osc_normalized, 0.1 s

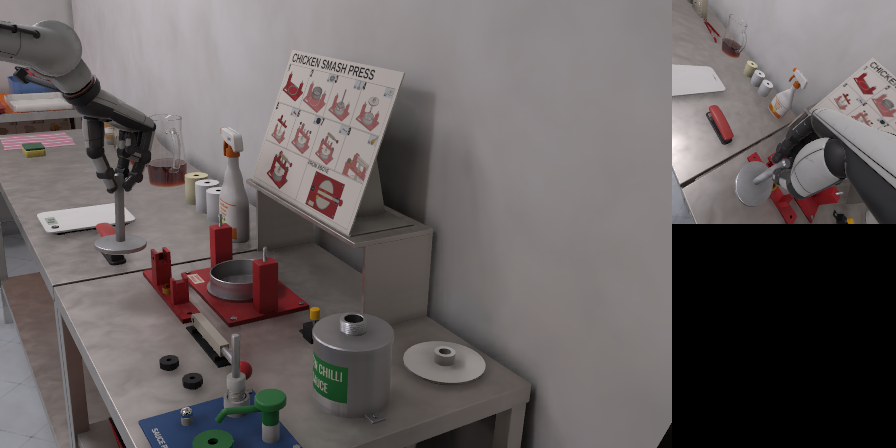R 482 253 237, 0 1 -100, 89 45 0, 5, tips 21 52 176, 34 78 178, 7 77 177, -14 61 80, -31 59 73. Base. Camera 186 -1100 615, 47 82 -33, 87 -49 2

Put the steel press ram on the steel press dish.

[0.115, -0.068, 0.053, -0.014, 0.002, -0.052, 1.00, 0.000, 0.000, 0.000, 0.000, 0.000, 0.000, 0.000, 0.000, 0.000, 0.000, 0.000, 0.000, 0.000, 0.000, 0.000, 0.000, 0.000, 0.000]
